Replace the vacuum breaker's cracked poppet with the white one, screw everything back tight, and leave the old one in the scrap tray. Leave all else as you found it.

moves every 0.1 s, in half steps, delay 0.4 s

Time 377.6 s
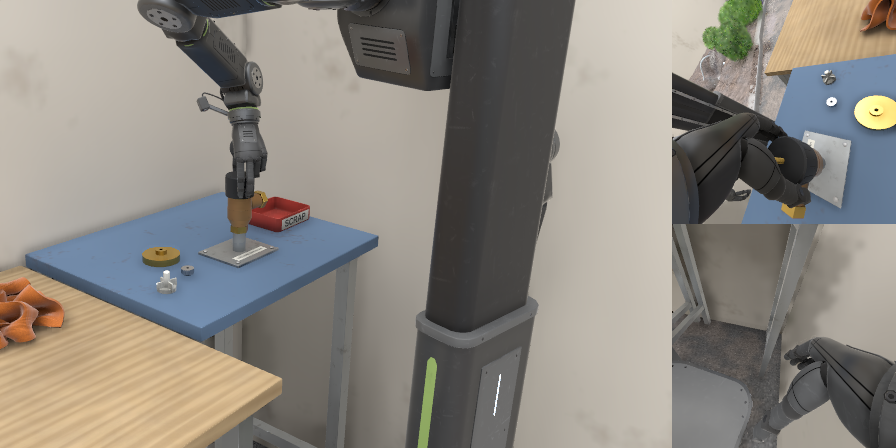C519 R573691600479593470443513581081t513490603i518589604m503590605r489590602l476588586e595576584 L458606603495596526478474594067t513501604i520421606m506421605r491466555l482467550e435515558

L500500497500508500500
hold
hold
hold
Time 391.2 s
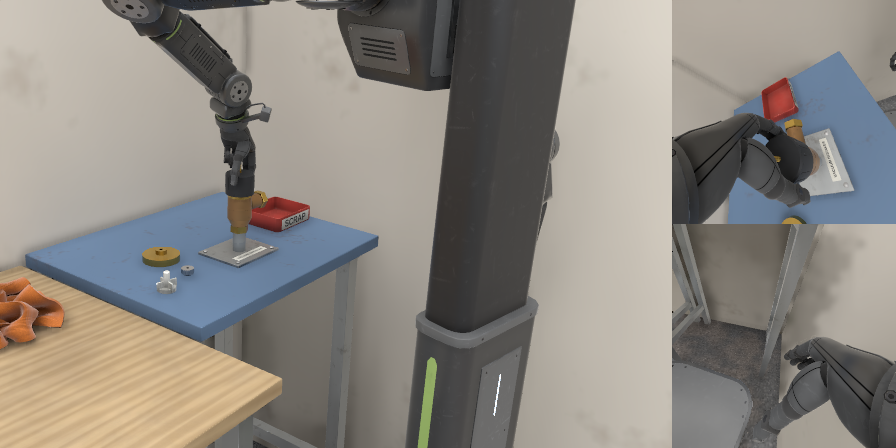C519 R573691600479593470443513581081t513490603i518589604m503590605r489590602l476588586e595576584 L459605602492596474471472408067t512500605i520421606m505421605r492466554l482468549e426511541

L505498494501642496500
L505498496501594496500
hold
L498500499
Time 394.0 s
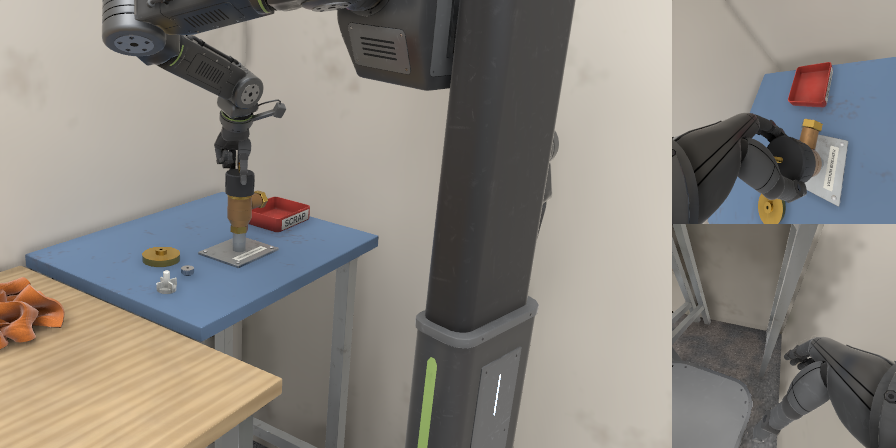C519 R573691600479593470443513581081t513490603i518589604m503590605r489590602l476588586e595576584 L458604603511596476540473412054t512493604i520427606m506426605r492466551l482467546e426523534

L498500489499336502500e538422611
L498498489498344503500e542430599
L500488490496384502500t499487500r499499499l500499499e533442571
L500476493e520448541
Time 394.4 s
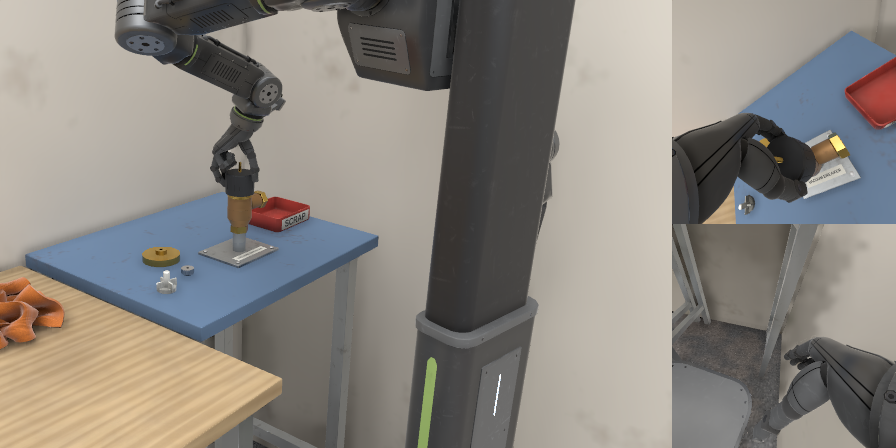C519 R573691600479593470443514581081t513490603i518589604m503590605r489590602l476588586e595576584 L458604603526596494593473474054t513493604i520427606m506426605r492465549l482466544e429524542

L499464494497470500500e508450520
L500458497t500485499i499507499e503450512
L500460497500496500500e503454507
L500466497e503460507
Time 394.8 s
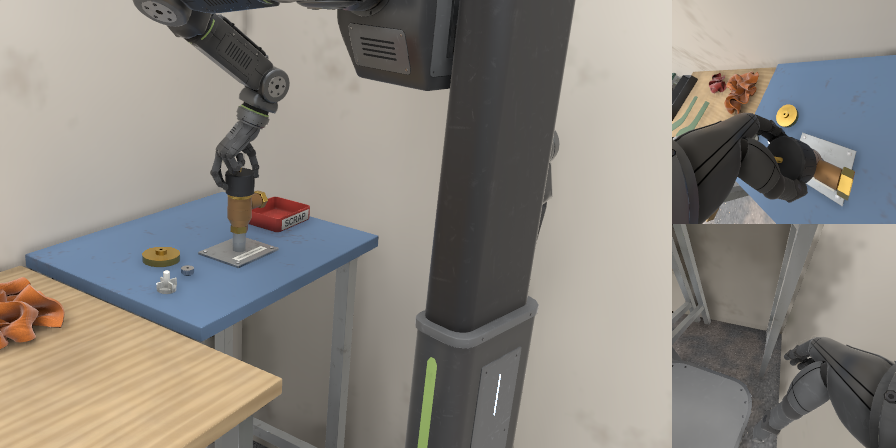C519 R573691600479593470443514581081t513490603i518589604m503590605r489590602l476588586e595576584 L458604603523597512586474545054t513494605i520427606m505427605r492464548l482465543e434513557

L498476499
hold
hold
L500498497
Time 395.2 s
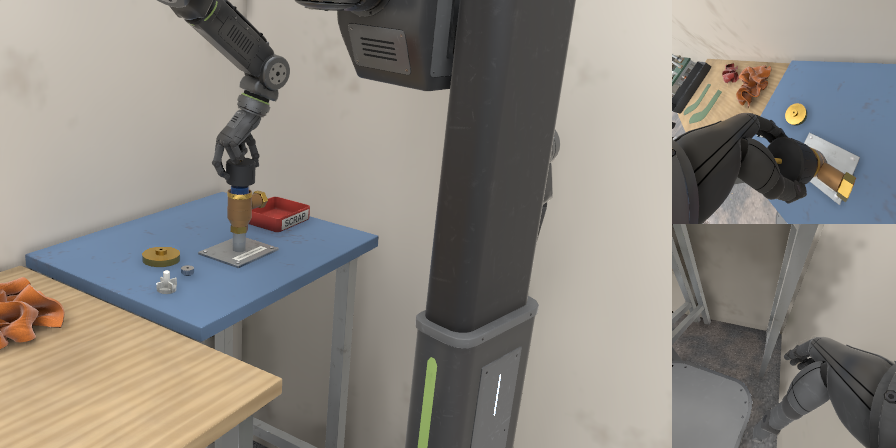C519 R573691600479593470443513581081t513490603i518589604m503590605r489590602l476588586e595576584 L458598603522597514582474552054t511494605i520428605m505427605r491464547l482465543e435505560

hold
hold
L494482501500502500500
L486468502500504500500
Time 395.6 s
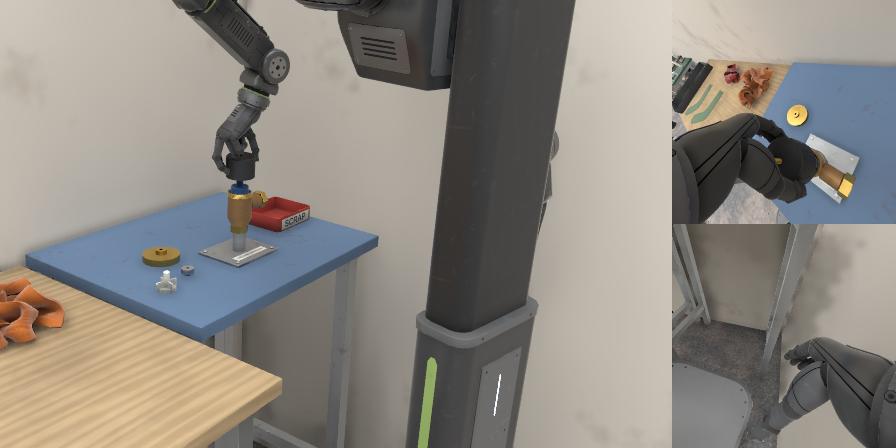C519 R573691600479593470443513581081t513490603i518589604m503590605r489590602l476588586e595576584 L458596603522597514582474552054t511494604i520428605m505427605r491464547l482465543e435502560

L465468511500512500500
L440486518498522499500
L414520527498538499500
L398552535497552500500e495526494
L393582536497562500500e497554493
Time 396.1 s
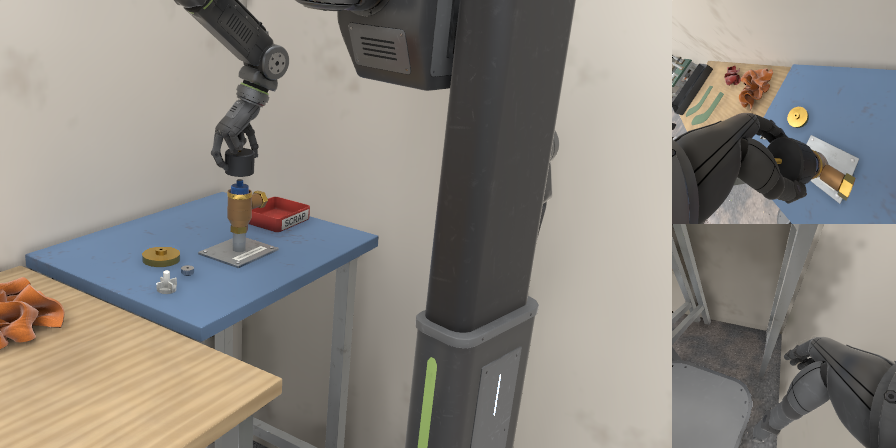C519 R573691600479593470443513581081t513490603i518589604m503590605r489590602l476588586e595576584 L457593603522597514582474551054t511494604i520428605m505427605r491464547l482465543e435501559

L394600537497566500500e498588489
L401612535497568500500e501616478
L407622529496568502500e513624482
L416628524498568503500e528618495
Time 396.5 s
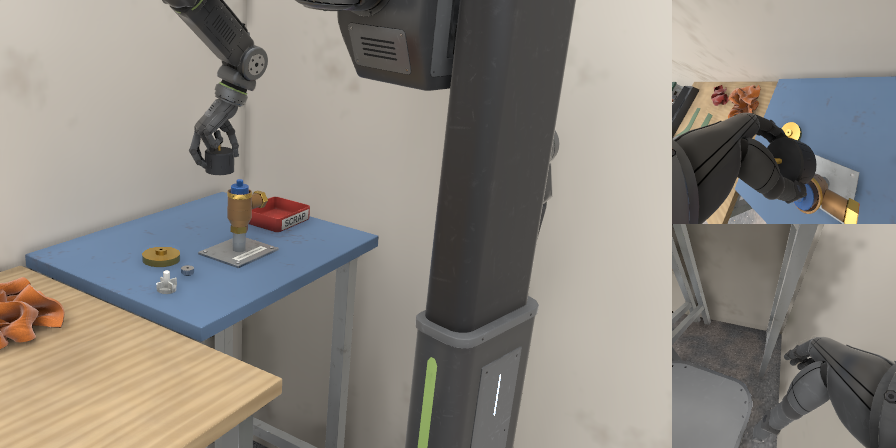C519 R573691600479593470443513581081t513490603i518589604m503590605r489590602l476588586e595576584 L445596607525597508590474534054t512494604i520428605m505427605r491464547l482465543e433501557

L429630520499564504500
L448622514499550504500
L464610509500534503500e560604509
L480586503e555590505
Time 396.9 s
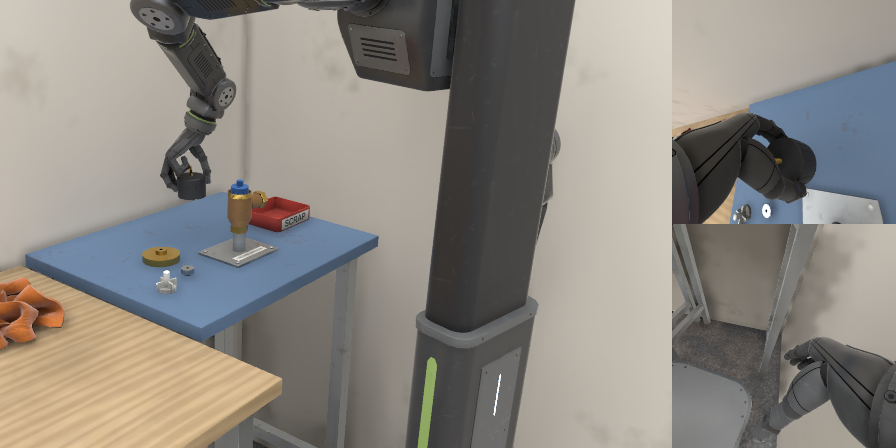C519 R573691600479593470443514581081t513490603i518589604m503590605r489590602l476588586e596576584 L430613613526596496596474501054t512494604i520428605m505427605r491464547l482465543e433516555

L491564499e546570501
L498540496
hold
hold
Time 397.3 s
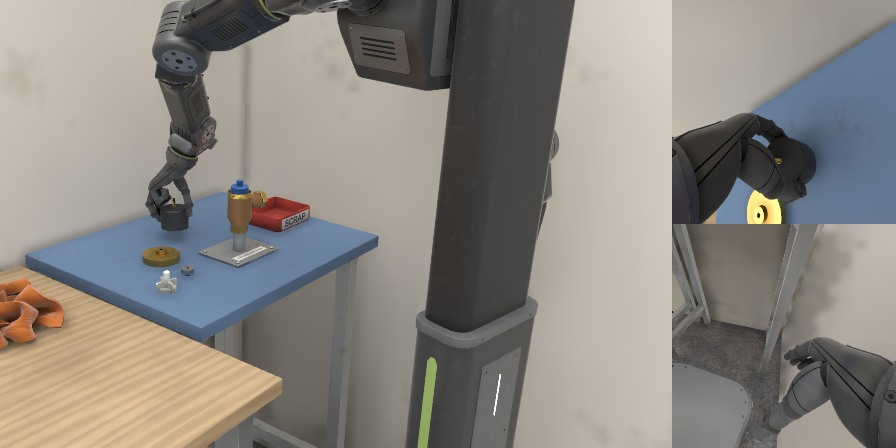C519 R573691600479593470443514581081t513490603i518589604m503590605r489590602l476588586e595576584 L422631616524596488594474476054t512494604i520428605m505427605r491464547l482465543e440532557

hold
hold
hold
L500502497500502500500t501492500i500504500m500505499
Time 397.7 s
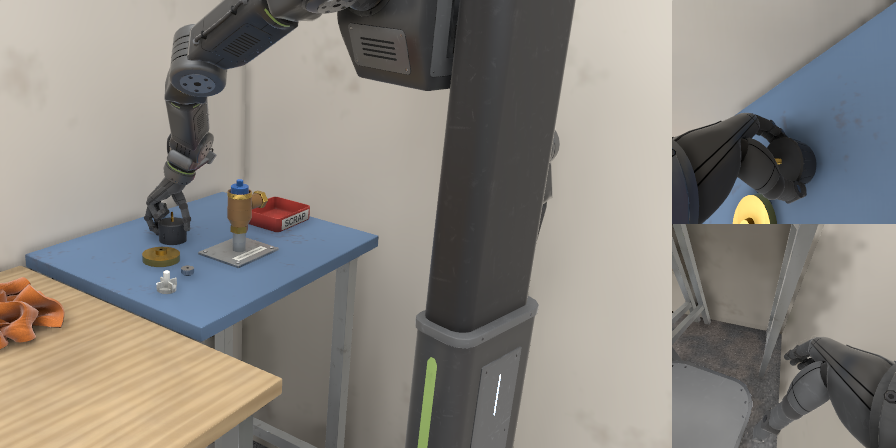C519 R573691600479593470443513581081t513490603i518589604m503590605r489590602l476588586e595576584 L421637615523597488593475474054t511494604i520428605m505427605r491464547l482465543e446541557

Lt500499500i500499500m500500501
L500500497500504500500t500501500m500499500
L498496499t500501500i500498500m500498500
L498480499t500501500i500498500m500498500
L498458499t500502500i500497500m500497500
L502428497503502500500t500504500i500495500m500496500r500500501l500500501
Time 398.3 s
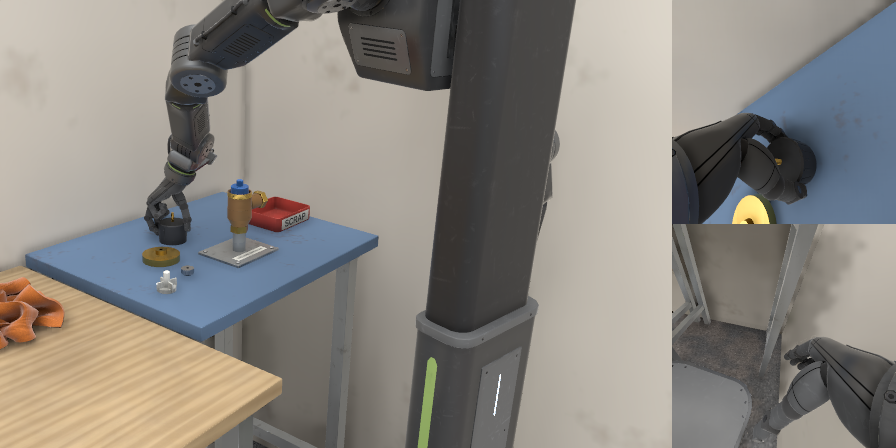C519 R573691600479593470443513581081t513490603i518589604m503590605r489590602l476588586e595576584 L421637615522597488593475473056t512496604i520428605m505427605r491464547l482465543e446541557

L507404493504504501500t501503500r500502505l500502505
L528384481515510503500r500501504l500501503e418410439
L552372469525516506500e416406418
L578374453537522507500r500500502l501501502e422414397
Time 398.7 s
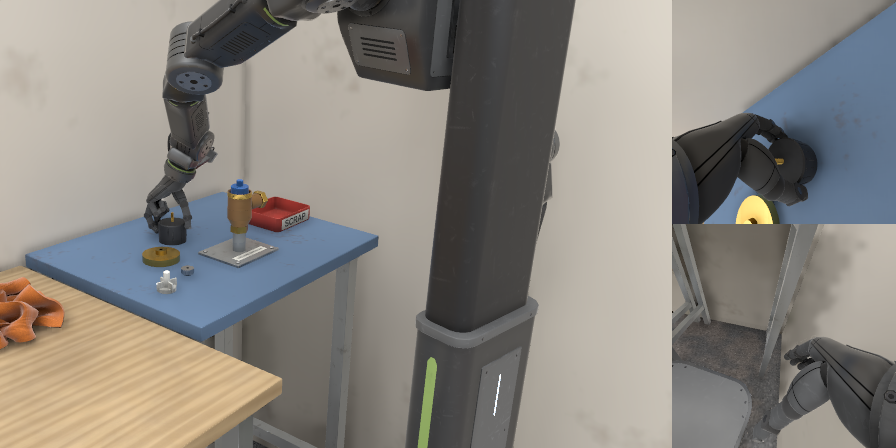C519 R573691600479593470443513581081t513490603i518589604m503590605r489590602l476588586e595576584 L421635615522597488593475472060t512497604i520425605m505424606r491464547l482465543e444539556

L598382443543526506500l501501503e437436388
L614396437545528503500l501501503e453458390
L622412437543528502500r500500502
L618432442539524501500
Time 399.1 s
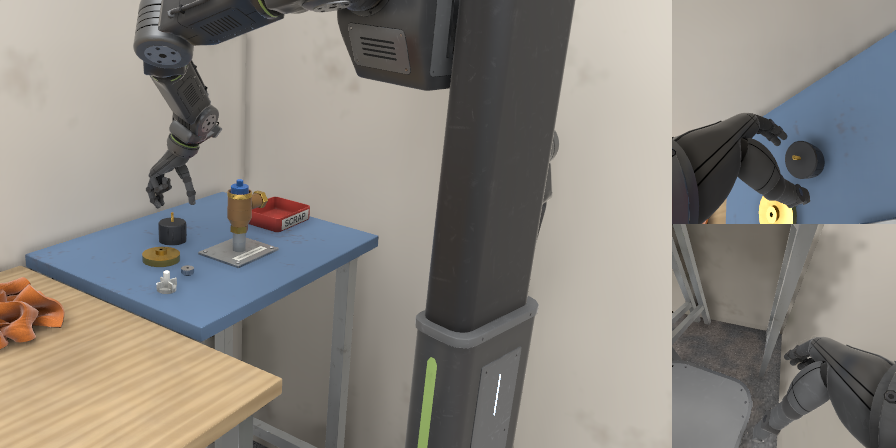C519 R573691600479593470443513581081t513490603i518589604m503590605r489590602l476588586e595576584 L424619614519598493592479467066t512500604i520421605m505421605r491465551l481466546e432527548

L607454451531518498500
L583478466521512498500r500500501
L558498480e504522488
L534506490507504497500e504514501
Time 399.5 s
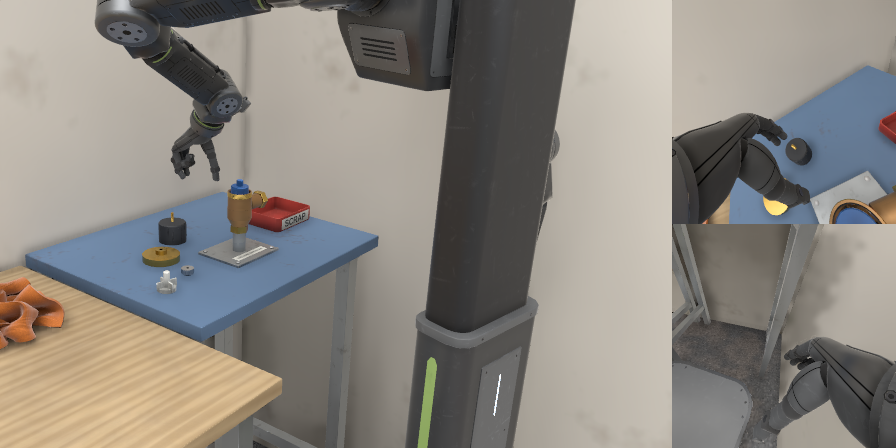C519 R573691600479593470443513581081t513490603i518589604m503590605r489590602l476588586e595576584 L440603606516598512587492451066t512500604i520421605m505421605r491466553l482468549e424519531

hold
hold
hold
L500502497500500500500
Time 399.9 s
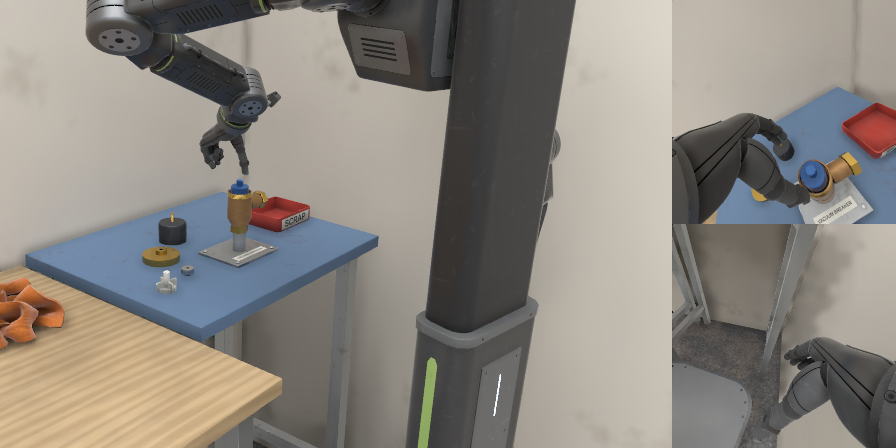C519 R573691600479593470443513581081t513490603i518589604m503590605r489590602l476588586e595576584 L454597600517596524583500444067t512500604i520421605m505421605r491466555l482468550e424522524

hold
hold
L500512503t500496500i500504500m500503500
L501526508t500494500i500506500m500505500
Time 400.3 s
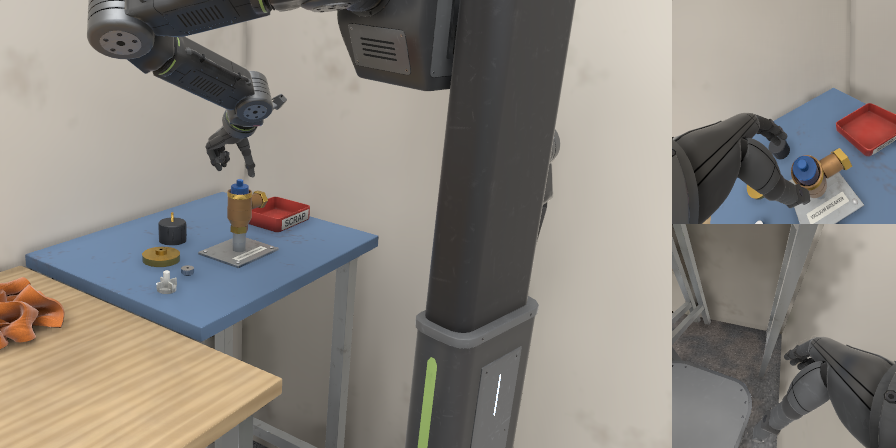C519 R573691600479593470443513581081t513490603i518589604m503590605r489590602l476588586e595576584 L456598600518595525582500443067t512500604i520421605m505421605r491466555l482468550e424522524

L505540511t500494500i500506500
L506548512t500494500i500506500m500505500
L505544511t500499500i500501500m500501500
L504536508500498500500t500494500i500503500m500503499e510520520
L504522505t500498500i500501500m500502500
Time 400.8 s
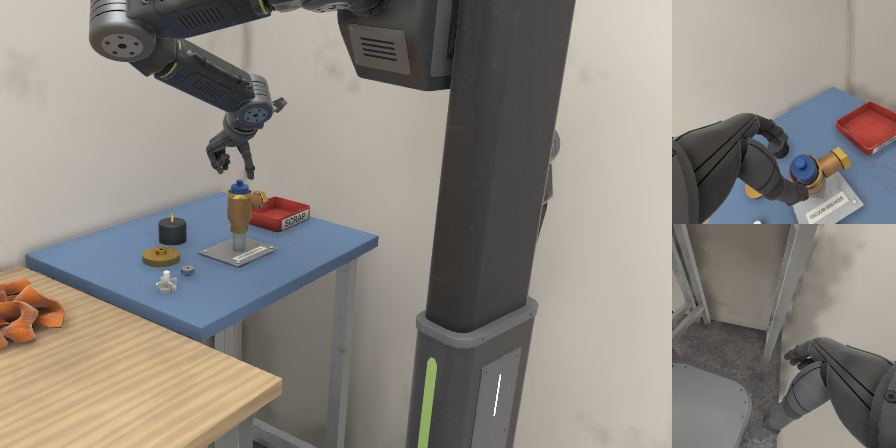C519 R573691600479593470443513581081t513490603i518589604m503590605r489590602l476588586e595576584 L457600601518595525582500443058t513496604i520425605m505425605r491466555l482468550e424523525

L502512501t500495500i500503500m500503500
Lt500501500i500501500
Lm500501500
hold
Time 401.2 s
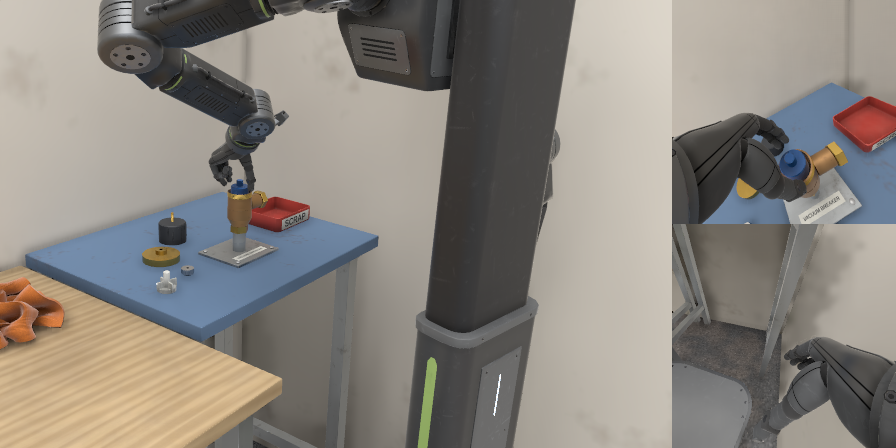C519 R573691600479593470443513581081t513490603i518589604m503590605r489590602l476588586e595576584 L457607603518595525582500443050t513491604i520429605m505428605r491466555l482468550e426528528

hold
Lt500495500i500505500m500505500
hold
Lt500495500i500505500m500505500
Lt500496500i500505500m500505500
Lt500496500i500505500m500505500
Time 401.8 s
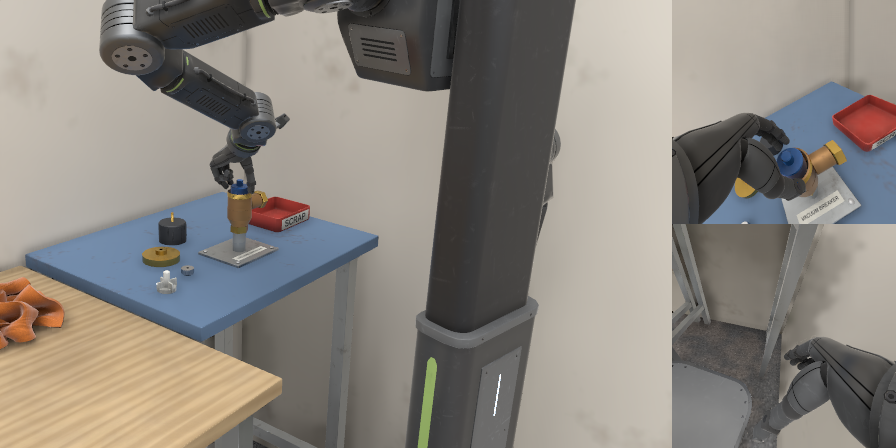C519 R573691600479593470443513581081t513490603i518589604m503590605r489590602l476588586e595576584 L458608603517595525583500444048t513491604i520431605m505430605r491466555l482468550e427529529

Lt500496500i500505500m500505500
Lt500501500i500502500m500500499
Lt500496500m500503499
Lt501491498i499503499m500505498r500500498l500499499
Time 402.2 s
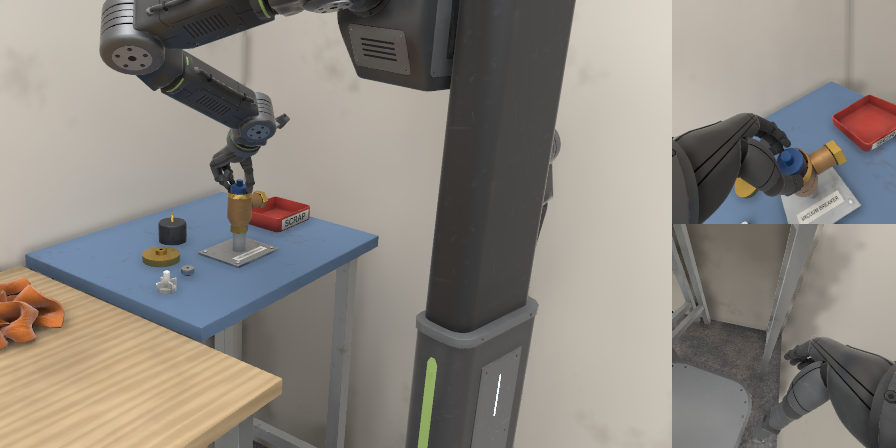C519 R573691600479593470443513581081t513490603i518589604m503590605r489590602l476588586e595576584 L458608603517595525583500444036t513486604i520437605m505436605r491466555l482468550e427529529

Lt501487498i499505499m500506499l501500498
L501494498t501490498r500500498
L501482498t501490498i500508498m500508498r500500498l501500498
L500472500r500500498l500500498
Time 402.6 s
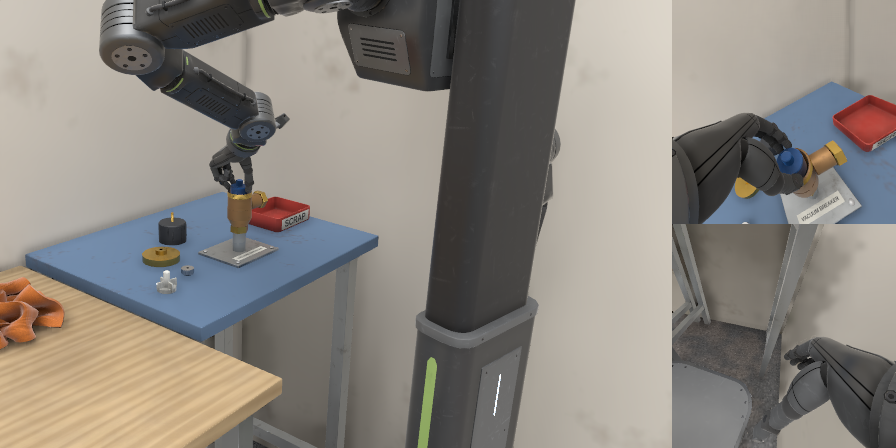C519 R573691600479593470443513581081t513490603i518589604m503590605r489590602l476588586e595576584 L458608603517595525583500444034t512485605i520439605m505437605r491466555l482468550e427529529

L498468499i499508499r500500498l500500498
L498474499t501488498m500505499r500500498l500500498
L497484498
L498492499i499506499r500500498l500499498
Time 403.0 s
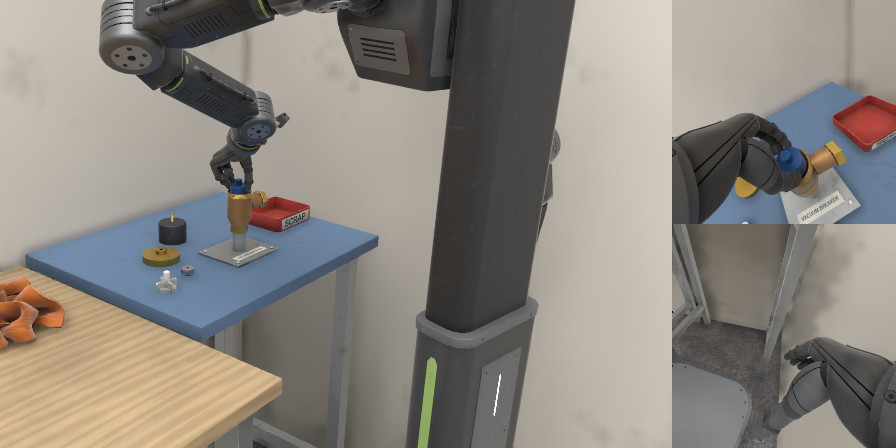C519 R573691600479593470443513581081t513490603i518589604m503590605r489590602l476588586e595576584 L458607603518595525583500444031t513482604i520439605m505439605r491466553l483467548e426528529

L498496499
hold
Lr500499498l500499499
hold
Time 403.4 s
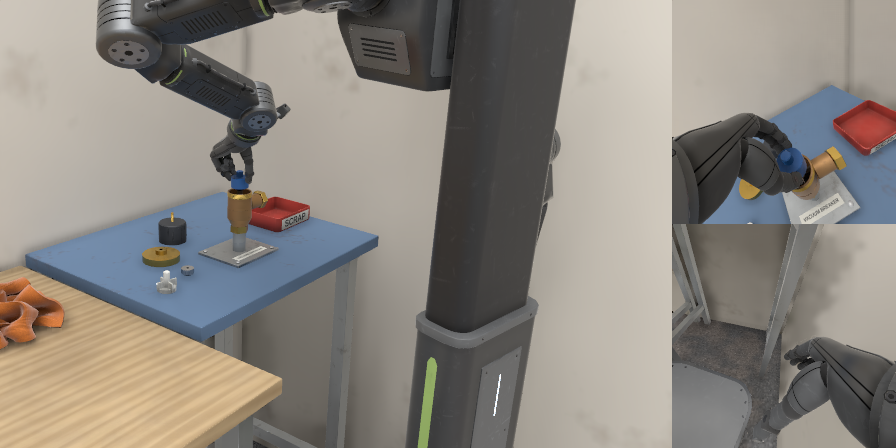C519 R573691600479593470443513581081t513490603i518589604m503590605r489590602l476588586e595576584 L458603603517595525583500444030t513483604i520440605m505439605r492466550l482467545e426526528

L499492494
L498478486
L497476463500502500500e487478466
L494486429499504502500e487482439
L493514397499506502500r500499499e491492417
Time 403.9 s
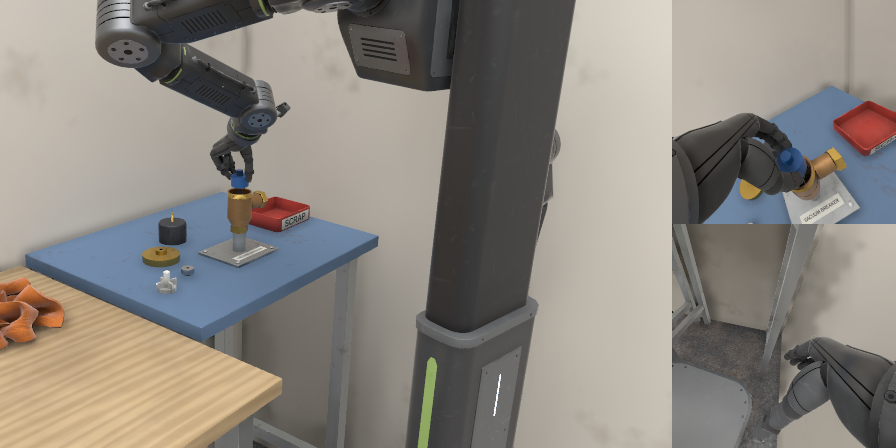C519 R573691600479593470443513581081t513490603i518589604m503590605r489590602l476588586e595576584 L458602603517595525583500444030t513483604i520440605m505439605r492465548l482466543e425526528

L493546377499506502500e498508400
L495576373499508502500e512534391
L495600380497508500500
L496620396496510502500
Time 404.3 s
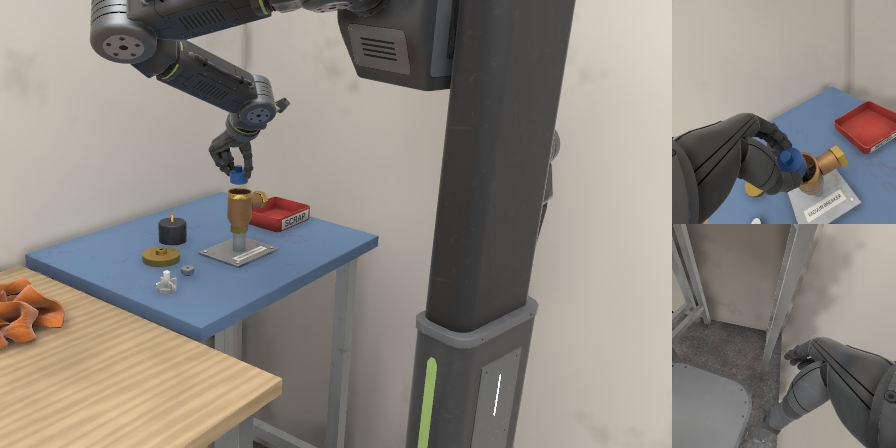C519 R573691600479593470443513581081t513490603i518589604m503590605r489590602l476588586e595576584 L458599599517595525582500443030t513483604i520440605m505439605r492465547l482466543e424524524

L496632413496508502500e534564446
L497634436498508503500
L499624457
L499602474
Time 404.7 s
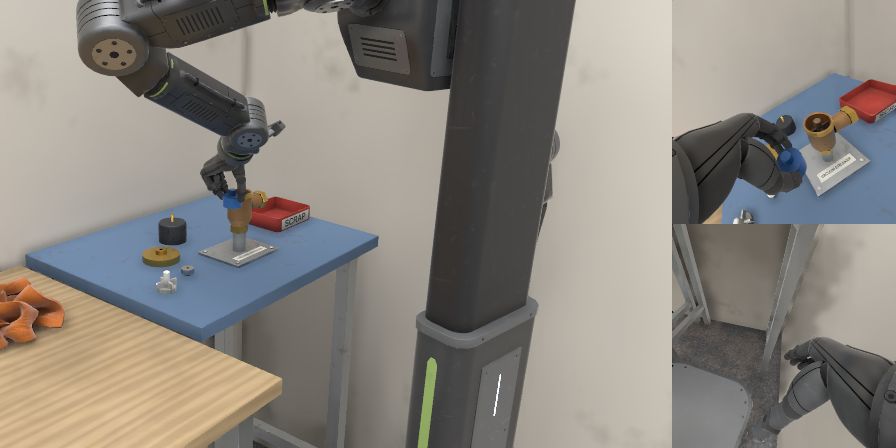C519 R573691600479593470443513581081t513490603i518589604m503590605r489590602l476588586e595576584 L457608580517596524580501440030t513483604i520440605m505439605r492464547l482465543e425527508

L499576487
L499550494
hold
hold
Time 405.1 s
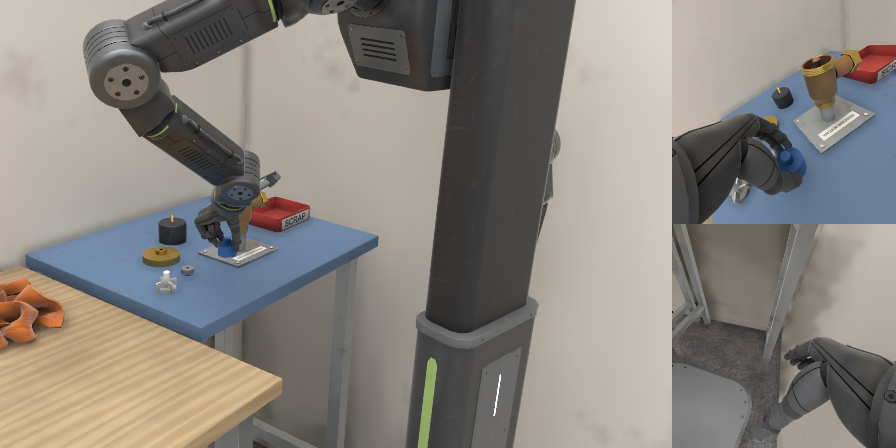C519 R573691600479593470443513581081t513490603i518589604m503590605r489590602l476588586e595576584 L456629569517596522577501437030t513483604i520440605m505439605r492464547l482465543e430537502

hold
hold
L498502499498502499500t500491499i500505499m500503500
Lt500497500i500502500m500501500
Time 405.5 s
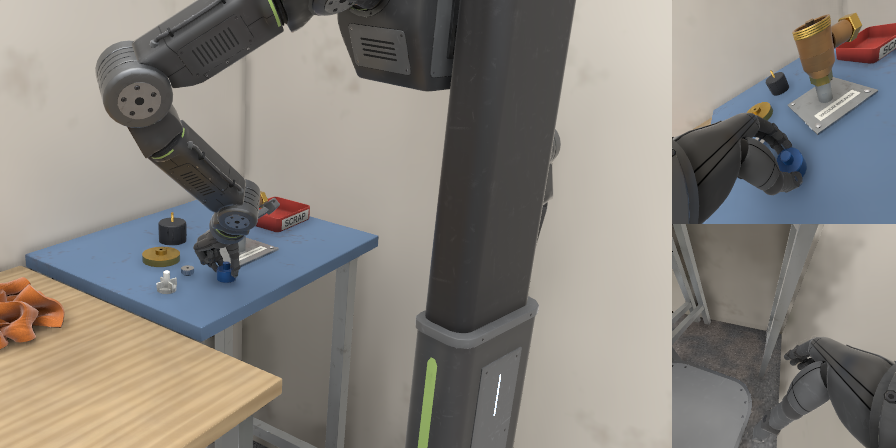C519 R573691600479593470443513581081t513490603i518589604m503590605r489590602l476588586e595576584 L457638567517596522577501436030t513483604i520440605m505439605r492464547l482465543e433543503

L498500499500504500500t500501500i500499500m500499500
L500496500500504500500t500501500i500498500
L499482502t500502500i500498500m500498500e492486501
L499462502t500502500i500498500m500497500e486474495
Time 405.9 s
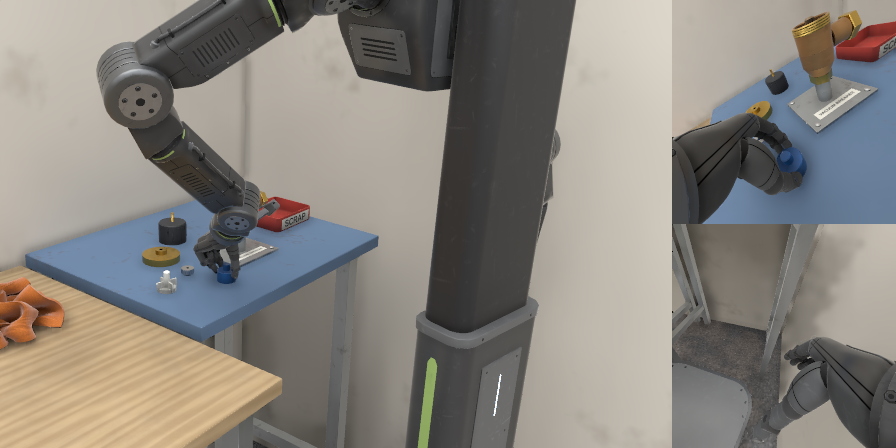C519 R573691600479593470443513581081t513490603i518589604m503590605r489590602l476588586e595576584 L456639567517596521577501436031t513483605i520440605m505439605r492464547l482465543e433543503

L498434506t500505500i500494500m500494500r500501501l500500501e479458488
L499408514499502502500t500506500i500493500m500494500r500503503l500501503e474448484
L500388534495504504500r500501505e471442496
L499378556494504505500t500502500r500501504l501501504e470442518
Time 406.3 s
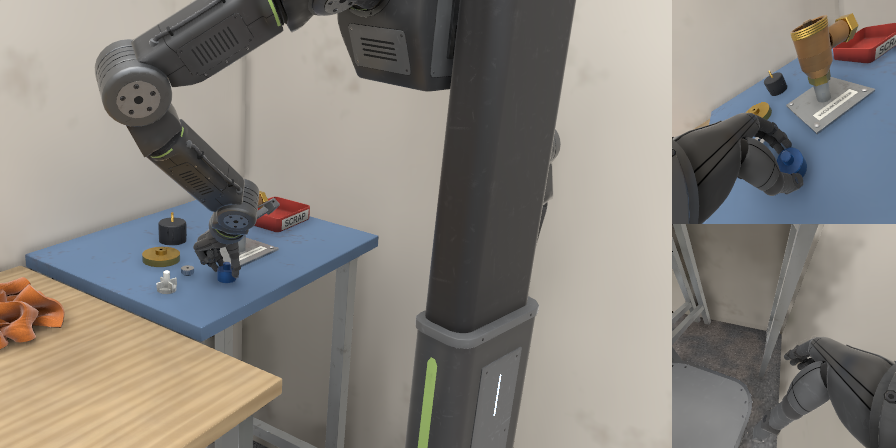C519 R573691600479593470443513581081t513490603i518589604m503590605r489590602l476588586e595576584 L457637567517596521576501435035t512485605i520438606m506437605r492464547l482465543e433542503

L500380579491506506500l501501503e471446543
L501386597491508506500r500499503l501501503e474450567
L502398610490508507500r500499503e478458588
L503412613491508509500e485462600
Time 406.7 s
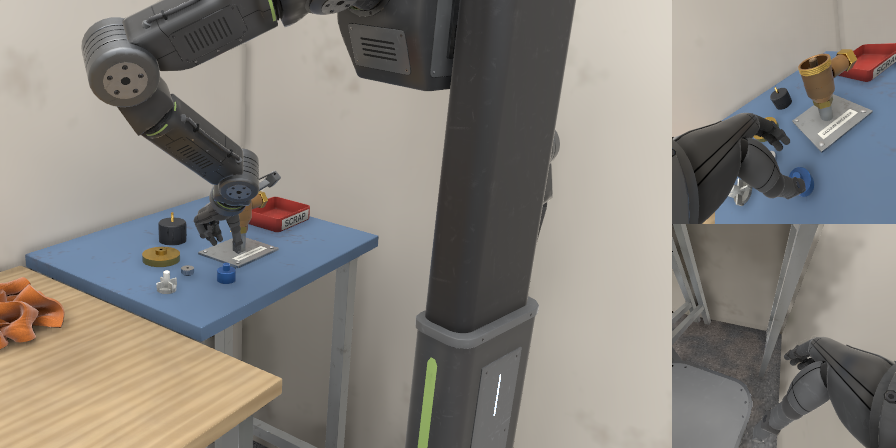C519 R573691600479593470443513581081t513490603i518589604m503590605r489590602l476588586e595576584 L456623570516597520575501434047t512491605i520431606m506431605r492466550l482466546e429535501

L503432608493506507500l500500501
L504454597r500501501
L503478574
L504496550499502502500
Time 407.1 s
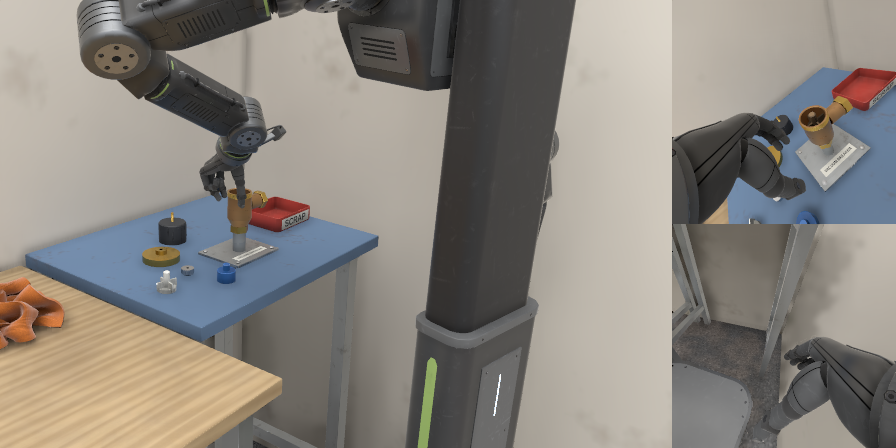C519 R573691600479593470443513581081t513490603i518589604m503590605r489590602l476588586e595576584 L456606585514598515573500431047t512491605i520431606m506431605r492466554l482468549e425527510

L501504526
hold
hold
L500502500
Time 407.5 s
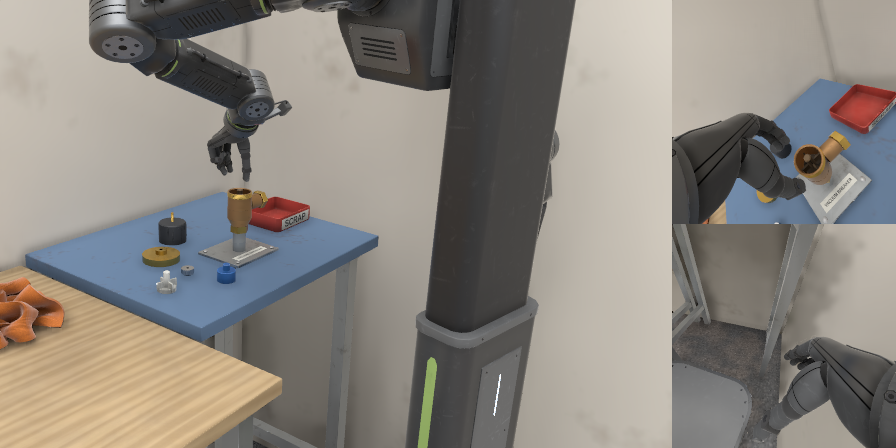C519 R573691600479593470443513581081t513490603i518589604m503590605r489590602l476588586e595576584 L457599599511599511571500430047t512491605i520431606m506431605r492466555l482468550e424524524

hold
hold
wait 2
L498504499t500495500i500505500m500506500
L498508499t500489500i500511500m500512500
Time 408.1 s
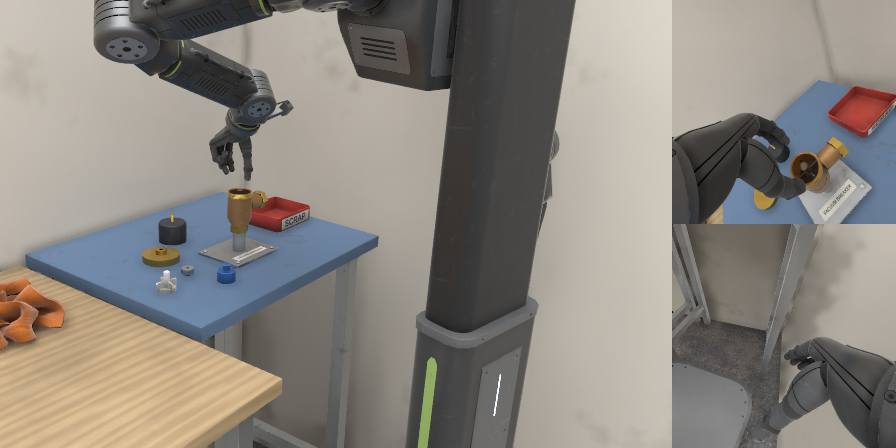C519 R573691600479593470443513581081t513490603i518589604m503590605r489590602l476588586e595576584 L457600602511599511571500429047t512491605i520431606m506431605r492466555l482468550e425525527

L497510500t500488500i500512500m500512500
L499512502t500489500i500512500m500511500
L499512502500498500500t500496500i500507500m500506500
L500514500t500495500i500505500m500504500
L500514500t500499499i499503499m500502499
L500514500t501493498i499504499m500504499r500500499l500499499
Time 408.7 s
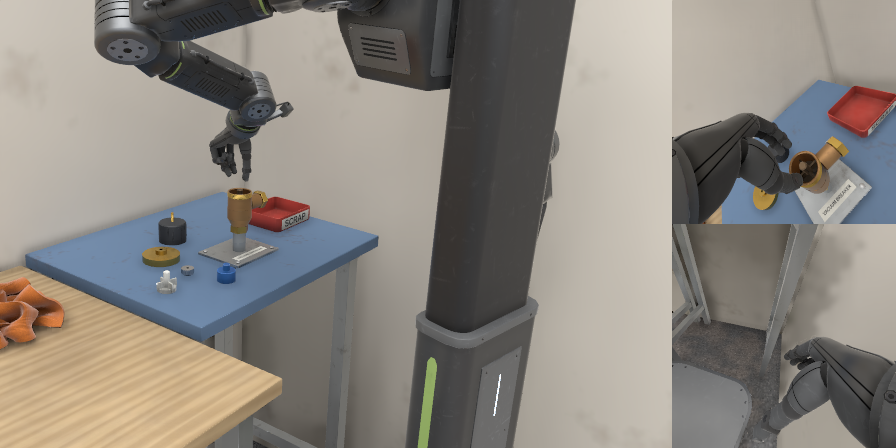C519 R573691600479593470443513581081t513490603i518589604m503590605r489590602l476588586e595576584 L457601602511599511571500429029t512482605i520440606m506441606r492466555l482468550e425525527

L499512502t500498500i500500499m499500500r499500500l500499500
L499512502i500499500m500499500
L500512500r500500501l500500501
L500514500e501502508
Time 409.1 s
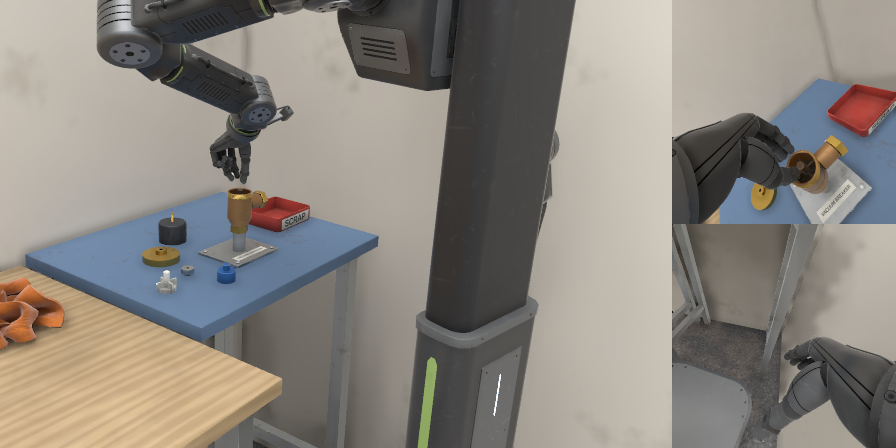C519 R573691600479593470443513581081t513490603i518589604m503590605r489590602l476588586e595576584 L457603602511599511571500430016t512476605i520448606m506448605r492466555l482468550e426527528

L500514500
L500514500
L500512500
L500512500
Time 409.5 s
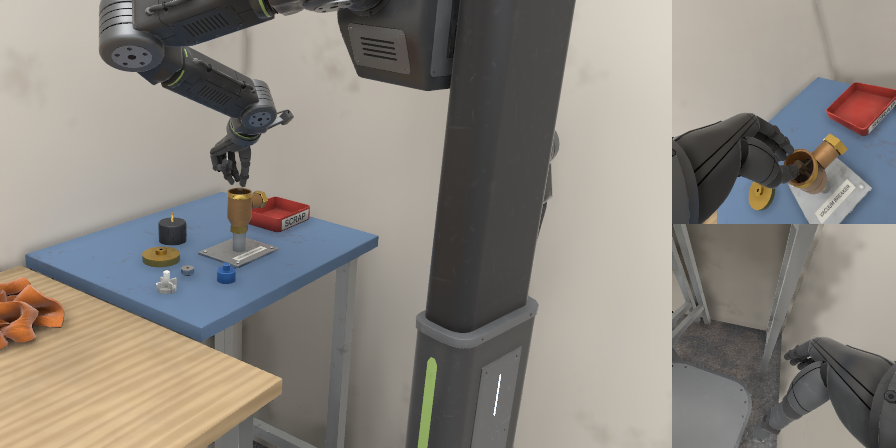C519 R573691600479593470443513581081t513490603i518589604m503590605r489590602l476588586e595576584 L457605603511599511571500430013t513474605i520448605m505448605r491466555l482467550e426528528

L500512500
L500514500
L500512500
L500512500
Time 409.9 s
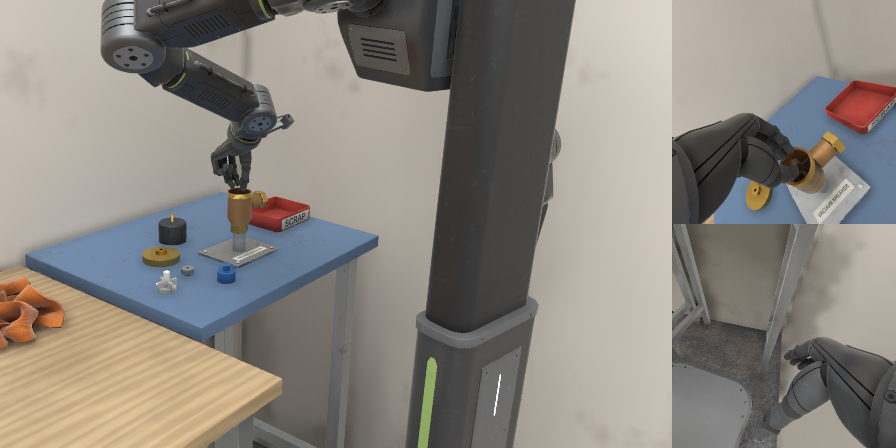C519 R573691600479593470443513581081t513490603i518589604m503590605r489590602l476588586e596576584 L458607603511599511571500430014t513474605i520448605m506448605r492466556l482467550e427528530

hold
Lm500499501
hold
hold
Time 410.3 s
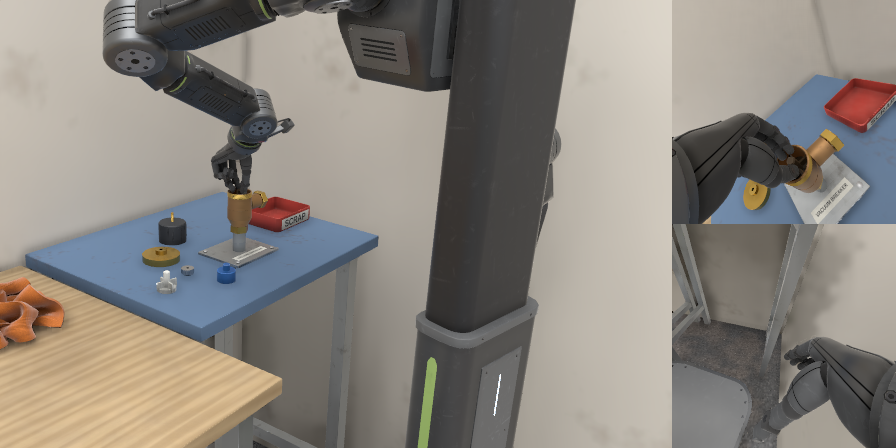C519 R573691600479593470443513581081t513490603i518589604m503590605r489590602l476588586e596576584 L458609603511599511571500430013t513474605i520448605m506448605r492466556l482467550e427530530

Lt500494500i500504500m500503501
hold
Lt500494500i500504501m500504501
Lt500499499i500504500m500499500
Li500506500
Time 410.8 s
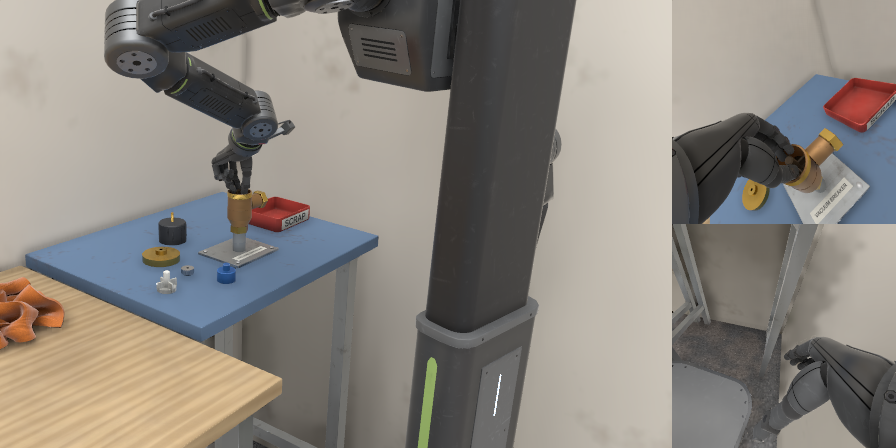C519 R573691600479593470443513581081t513490603i518589604m503590605r489590602l476588586e596576584 L458610603510599511571501430012t513474605i520448605m505450604r492466556l482467550e427530530

Lt500494498i500503499m500503499
Lt501488497i499503498m500505499r500500498l500500499
Lt502484495i499504497m499506498l501500498
L498494499t501488497i499504498m499505498r500500497
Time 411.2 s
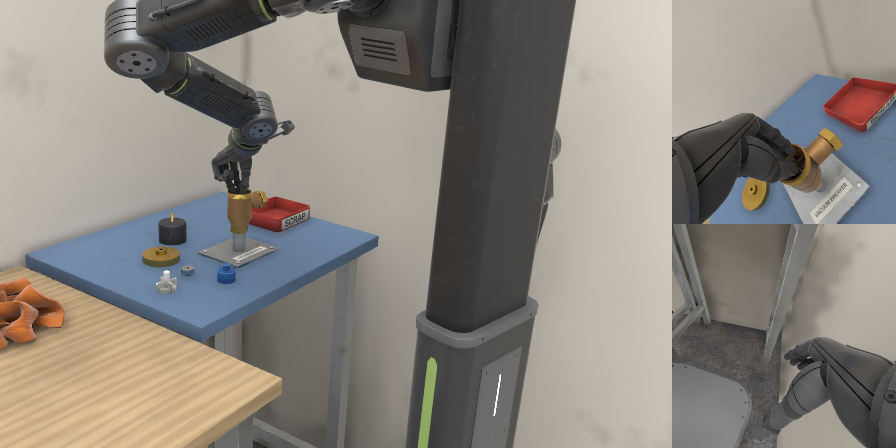C519 R573691600479593470443513581081t513490603i518589604m503590605r489590602l476588586e596576584 L458610603511599511571500430007t513471605i520452606m506452605r492466556l482467550e427530530

L498480499t501488496i499505498l501500498
L498466499t501488496i498506498m500506497r500500498l500500498
L498454499r500500498l500500498
L498452499r500500498l500500498e490470497
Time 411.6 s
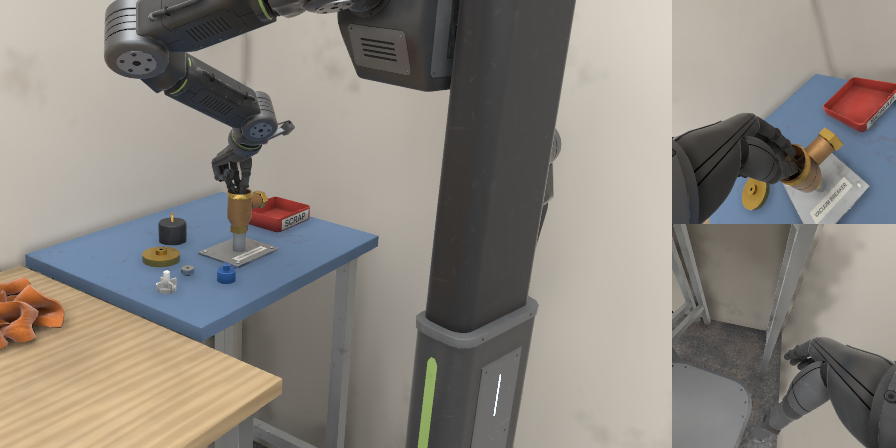C519 R573691600479593470443513581081t513490603i518589604m503590605r489590602l476588586e596576584 L458610603511599511571500430004t513469605i520453605m505453605r492466554l482467549e427530530

L498456499
L498466499r500500498l500499498
L498480499i499507497r500500498
Lt501488496m500507497r500499498l500499498
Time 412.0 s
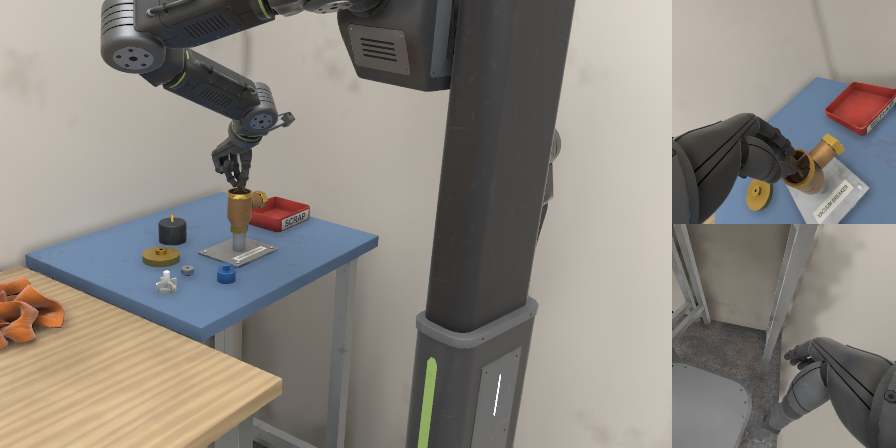C519 R573691600479593470443513581081t513490603i518589604m503590605r489590602l476588586e596576584 L458605603511599511571500430004t513469605i520452606m505452606r492467552l482467547e427528529

hold
hold
Li498507498r500499499l500499499
Lt501487496
